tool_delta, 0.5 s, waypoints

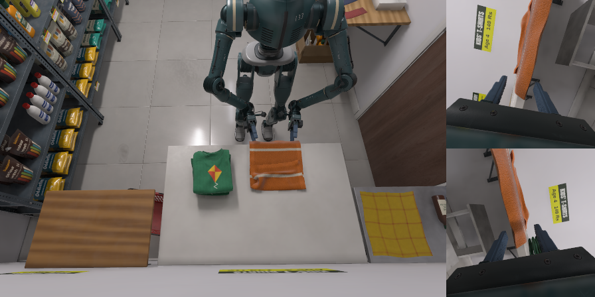R 153 1183 569, 19 0 -98, 1 -100 0, 56. L 364 1182 571, -15 0 -99, 0 100 0, 56. Base. Camera 1182, -2 92 40, 100 2 0

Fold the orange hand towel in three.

R497500512500500500500 L498500513 B500500500
